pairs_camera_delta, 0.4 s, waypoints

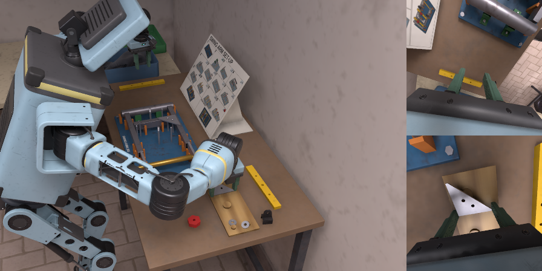R 68 186 1455, -5 75 66, 93 -20 30, 75. L -262 -306 1844, -2 80 59, -87 28 -40, 42. Base. Camera 1036, 2 -80 -60

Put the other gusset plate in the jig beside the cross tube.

R: position x=+1 y=+2 z=+1 rotation rx=+0.1 ry=+0.7 rz=-0.2 grip=-10 | L: position x=+1 y=+0 z=+0 | base forward=+0 left=+0 turn_left=+0.0
